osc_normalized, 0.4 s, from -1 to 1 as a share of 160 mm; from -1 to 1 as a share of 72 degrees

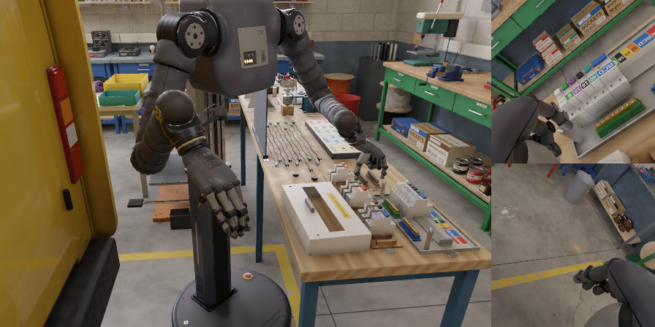R 428 -436 283, 0 0 -100, 100 0 0, 96, tips 15 -12 123, 21 106 124, 4 106 125, -13 107 122, -28 104 102. L 426 257 115, 1 0 -100, -66 -75 0, 52, tips 15 -1 125, 15 -92 125, 6 -44 74, -10 -40 65, -22 -39 57. Base. Camera 870 -843 664, -62 67 -41, 73 68 0

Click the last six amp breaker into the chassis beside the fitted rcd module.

[0.000, 0.000, 0.000, 0.000, 0.000, 0.000, -1.00, 0.000, 0.000, 0.000, 0.000, 0.000, 0.000, 0.000, 0.000, 0.000, 0.000, 0.000, 0.000, 0.000, 0.000, 0.000, -0.202, -0.060, 0.003, 0.002, 0.004, 0.000, -0.08, 0.000, 0.000, 0.000, 0.000, 0.000, 0.000, 0.000, 0.000, 0.000, 0.000, 0.000, 0.000, -0.002, -0.001, 0.007, 0.000, 0.000, 0.000]
